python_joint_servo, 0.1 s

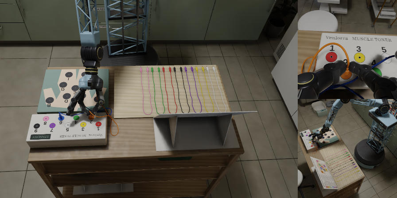R joints 33 71 16 82 -4 -18 69, 945 -322 907, 73 -15 -67, -17 -99 4, 1, tips 0 -13 176, 30 95 176, 0 11 179, -30 95 176. Torso joints 704. Base. Camera 1691 -246 1970, -58 16 -80, 19 98 6
arm.servo_j([0.571, 1.238, 0.276, 1.433, -0.063, -0.313, 1.197])
arm.gripper.move(0.001)
arm.move_thumb(0.000, -0.013, 0.176)
arm.move_index(0.030, 0.095, 0.176)
arm.move_middle(0.000, 0.011, 0.179)
arm.move_ring(-0.030, 0.095, 0.176)
torso.move(0.704)
base.move(0.000, 0.000, 0.000)

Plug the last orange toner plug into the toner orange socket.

arm.servo_j([0.570, 1.260, 0.276, 1.418, -0.065, -0.315, 1.194])
arm.gripper.move(0.000)
arm.move_thumb(0.000, -0.006, 0.173)
arm.move_middle(0.000, -0.003, 0.173)
